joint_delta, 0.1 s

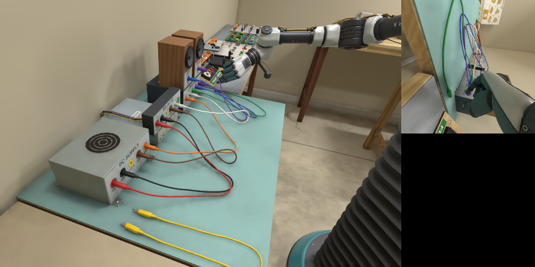R joints 6 66 64 129 -43 -138, 494 -621 56, 76 -32 -56, 44 90 7, 8, tips 15 30 124, 15 64 125, 7 43 74, -10 40 66, -22 39 59. Torso joints 338. Base. Camera 806 275 464, -21 -78 -59, -97 22 6

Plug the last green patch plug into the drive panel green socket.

R523461463475492476499t500500500i500500500m500500500r500500500l501500499 B500500500
